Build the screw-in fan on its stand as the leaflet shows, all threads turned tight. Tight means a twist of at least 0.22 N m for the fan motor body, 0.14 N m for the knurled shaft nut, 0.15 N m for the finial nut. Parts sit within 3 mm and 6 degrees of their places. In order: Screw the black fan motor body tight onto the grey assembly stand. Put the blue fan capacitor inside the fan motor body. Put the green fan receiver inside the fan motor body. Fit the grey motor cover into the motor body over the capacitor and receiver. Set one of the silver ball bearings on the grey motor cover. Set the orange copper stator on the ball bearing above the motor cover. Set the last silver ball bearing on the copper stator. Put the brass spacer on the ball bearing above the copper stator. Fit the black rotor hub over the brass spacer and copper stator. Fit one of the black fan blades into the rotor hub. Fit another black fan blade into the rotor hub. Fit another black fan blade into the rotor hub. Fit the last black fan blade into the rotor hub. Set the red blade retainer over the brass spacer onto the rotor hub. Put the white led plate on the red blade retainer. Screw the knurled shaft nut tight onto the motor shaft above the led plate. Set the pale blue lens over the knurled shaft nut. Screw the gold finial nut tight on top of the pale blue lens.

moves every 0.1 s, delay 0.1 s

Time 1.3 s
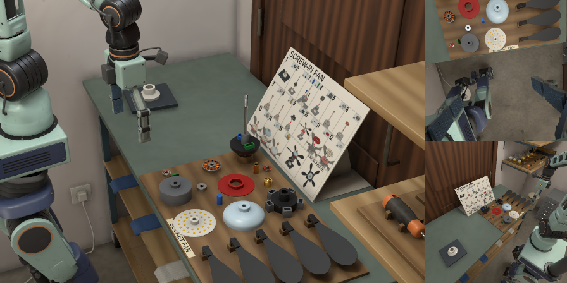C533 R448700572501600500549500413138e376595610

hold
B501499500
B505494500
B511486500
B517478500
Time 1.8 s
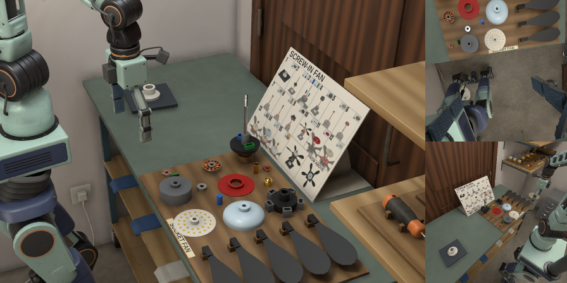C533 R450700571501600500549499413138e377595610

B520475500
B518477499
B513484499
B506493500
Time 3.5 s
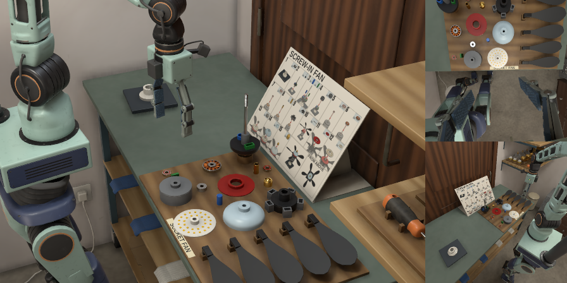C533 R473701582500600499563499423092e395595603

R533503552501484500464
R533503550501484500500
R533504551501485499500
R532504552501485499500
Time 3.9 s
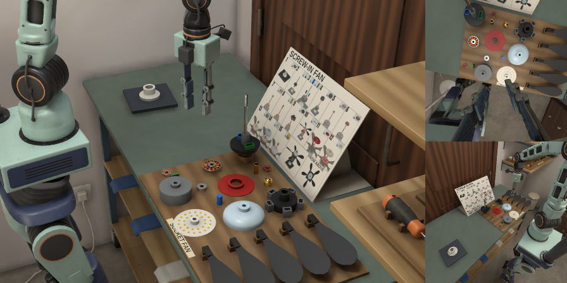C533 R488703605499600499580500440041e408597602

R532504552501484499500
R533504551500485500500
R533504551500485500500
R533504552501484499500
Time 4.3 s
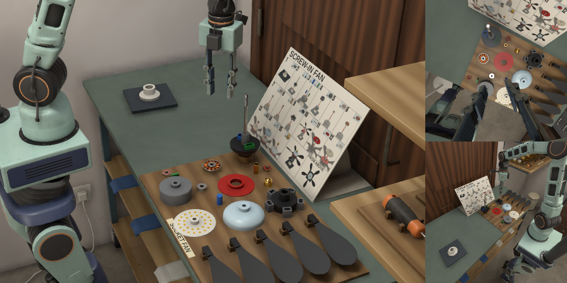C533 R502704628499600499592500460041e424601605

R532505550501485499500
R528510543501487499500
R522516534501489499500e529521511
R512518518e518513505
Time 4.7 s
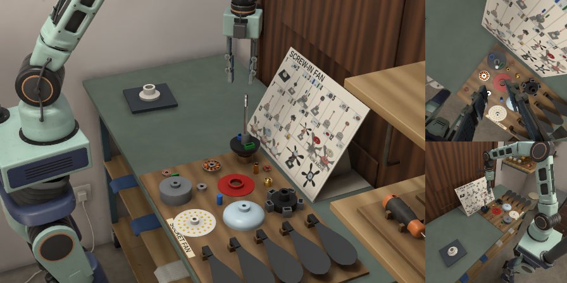C533 R516707649499600500598501481041e441611612

R504516505e508506501
R500509499500500499500
hold
hold
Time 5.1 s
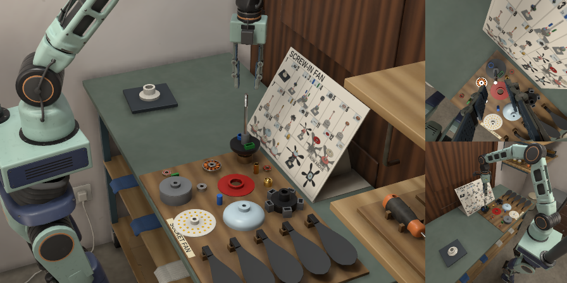C533 R519714654500600500599500486041e447615613

hold
hold
R500508500
R500518500
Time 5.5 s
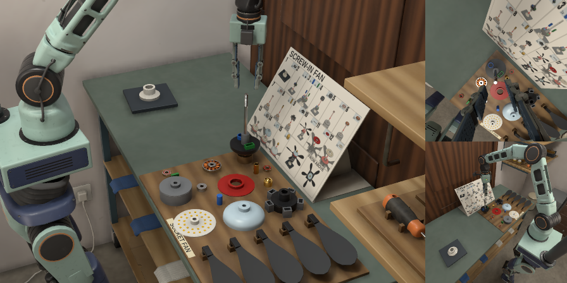C533 R519714654500600500599500486041e446615613

R500530501
R500538501
R500543500
R500543500
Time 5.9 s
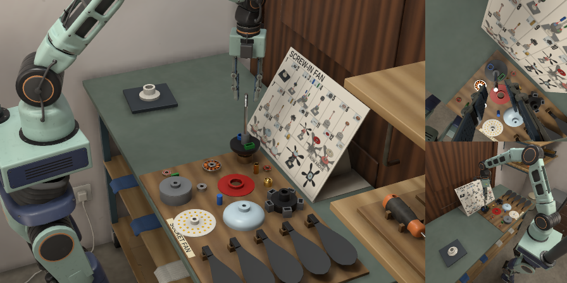C533 R519726654500600500599500486041e450618614

R500543501501500499500
R500540501
R499532500
R500521501
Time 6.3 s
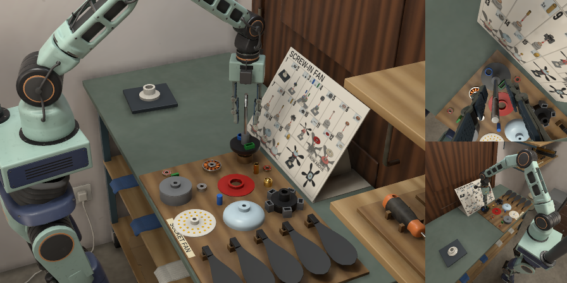C533 R519745655500600500599500486041e457625616

R500511500
hold
hold
hold
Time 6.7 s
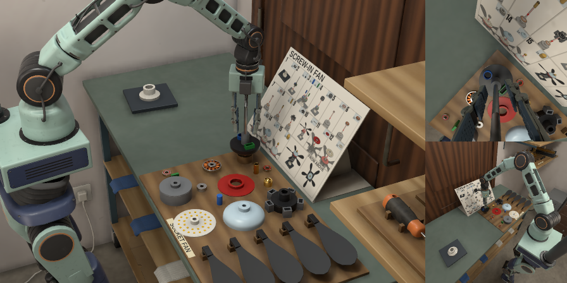C533 R519751655500600501599500486041e459628617

R500499500500500500460
R500500500500500500460
R500500500500500500460
hold
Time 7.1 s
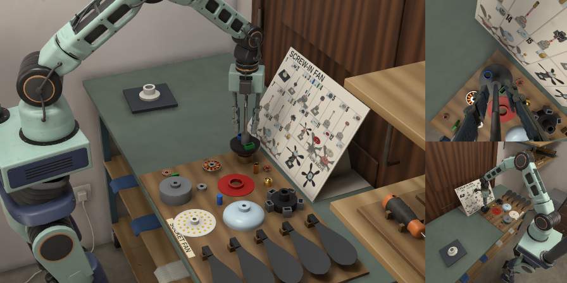C533 R519751655500600501599500486029e459628617

hold
hold
hold
hold
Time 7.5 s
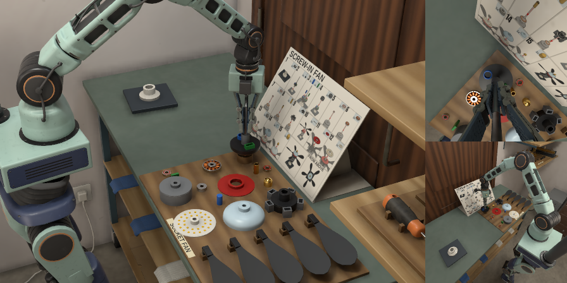C533 R519751655500600501599500486009e459628617

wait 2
R500491500
R500481500
R500468500
R499460500
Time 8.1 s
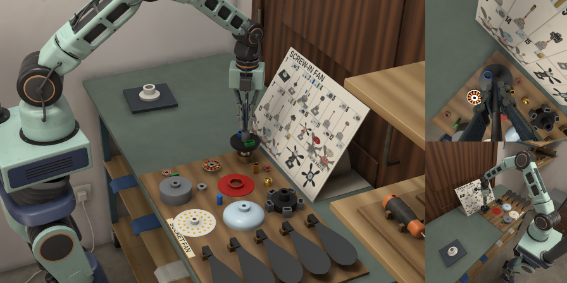C533 R519747655500600501599500486009e457626616

R500464501
R500476501
R500489500
hold
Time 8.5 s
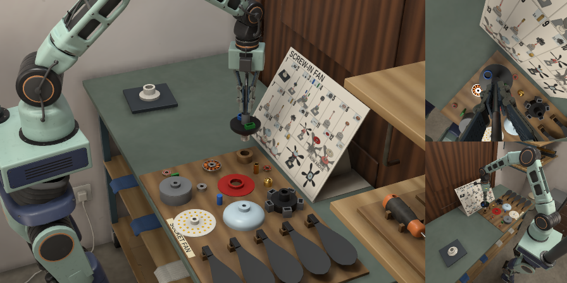C533 R519733655501600501599500486009e452620615

R500500500
hold
R500499501500499500500
R496499504500496500500
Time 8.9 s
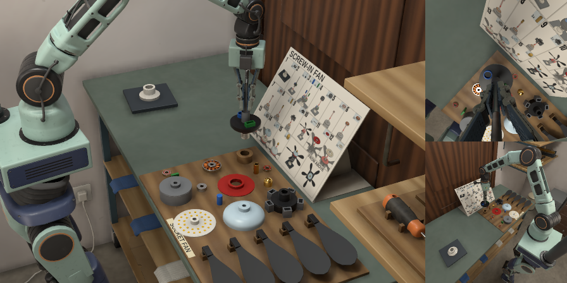C533 R519732655500600501599500486009e452620615

R491499510500491500500
R482499521500481500500
R475499531500472500500
R468499539500465500500
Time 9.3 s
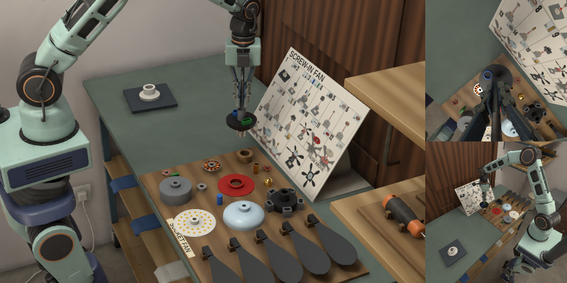C533 R514732660500600501600500502009e451619616

R463498545500460500500
R461498546500459500500
R460499547500458501500
R461499547500457501500e503506514
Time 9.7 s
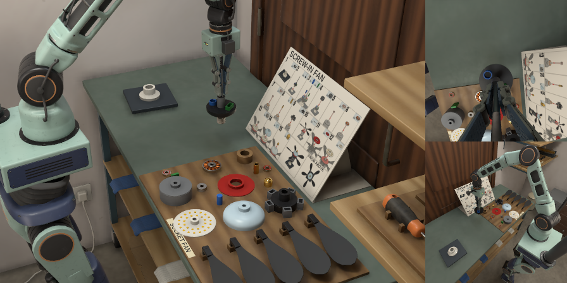C533 R499731679501600500582499557009e448618621

R462499547501457501500
R462498547501458500500
R461498547501458500500
R461498548501458500500
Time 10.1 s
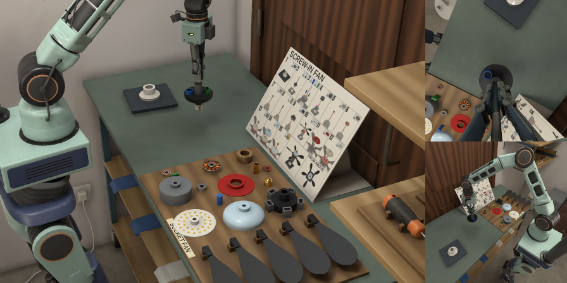C533 R482731700500600500530500595009e449621628

R461499547501458501500
R461499547501457500500
R461499547501458500500
R460498548500457500500
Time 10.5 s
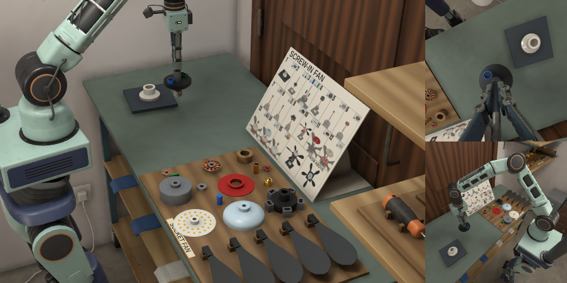C533 R464730721500600501467499594009e449627640

R461498547500457500500
R463498545501460500500
R467500541502464501500
R475507531501473501500
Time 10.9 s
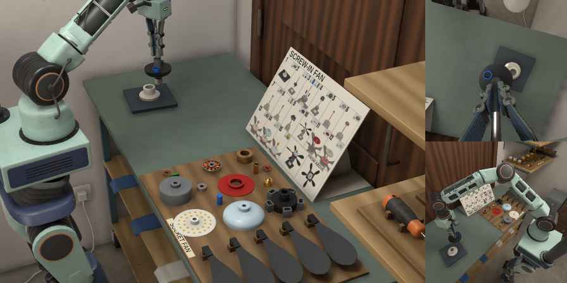C533 R447730741500600500417499556009e446637656

R485514518501483500500
R494515507501492500500
R499514501
R500509500
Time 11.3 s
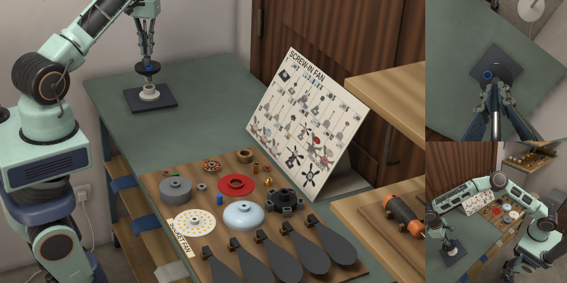C533 R440735751499600501404499529009e444644664

hold
hold
hold
hold
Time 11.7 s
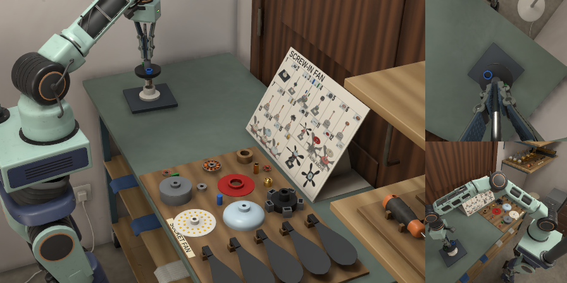C533 R440737751499600501404498529009e444645664

R501501500
R501502500
R500504500
R500505500
R500505500
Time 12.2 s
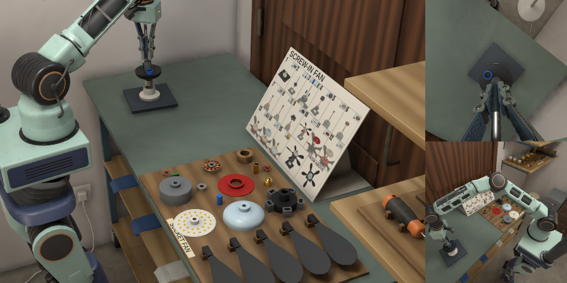C533 R440738751499600501404498529009e445646665

R500505500
R500505500
R500505500
R501505499
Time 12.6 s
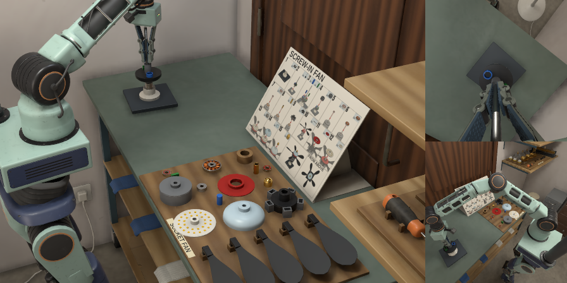C533 R440741751499600502404498529009e445647665

R500505500
R500504500e503505501
R500503500
R501502500
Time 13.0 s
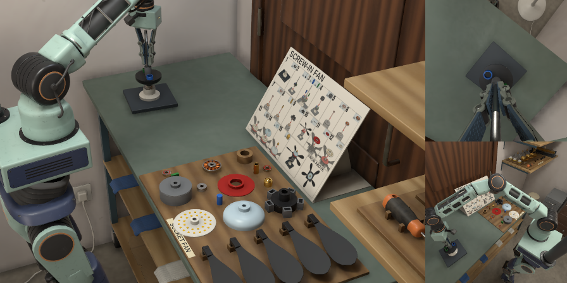C533 R440743751499600501404498529009e446648665

R500499499
hold
hold
hold
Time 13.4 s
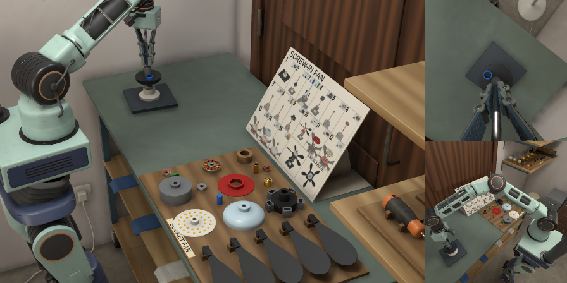C533 R440743751499600502404498529009e446649665

R501499499
hold
R501499499500506500500
R501499499499527499500
R500499500499547499500
R500500500499555499500
